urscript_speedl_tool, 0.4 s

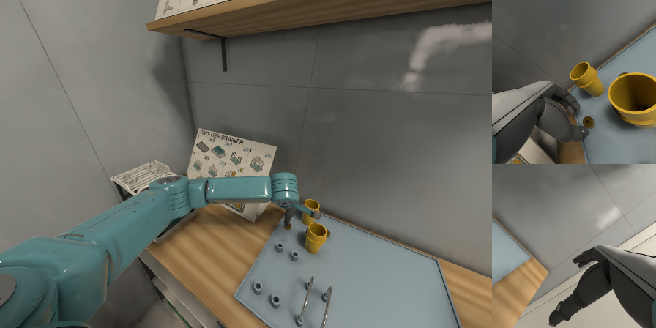R 540 276 43, 27 94 21, 51 -33 80, 96, tips 15 -12 123, 24 105 124, 6 106 125. L 150 447 412, 0 100 0, -41 0 -91, 36, tips 15 -21 125, 24 -72 125, 7 -72 125. Base. Head 34 29. Camera 508, 0 49 87, 100 0 0

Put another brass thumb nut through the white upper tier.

speedl(in_tool([0.000, 0.000, 0.000, 0.00, 0.00, 0.00]), a=5) # right
rq_move(0) # right
set_thumb([0.000, 0.000, 0.000]) # right
set_index([0.000, 0.000, 0.000]) # right
set_middle([0.000, 0.000, 0.000]) # right
speedl(in_tool([0.005, -0.001, 0.071, 0.00, 0.00, 0.02]), a=5) # left
rq_move(158) # left
set_thumb([0.000, 0.000, 0.000]) # left
set_index([0.000, 0.000, 0.000]) # left
set_middle([0.000, 0.000, 0.000]) # left
set_base([0.000, 0.000, 0.000])
set_head([0.00, 0.00])
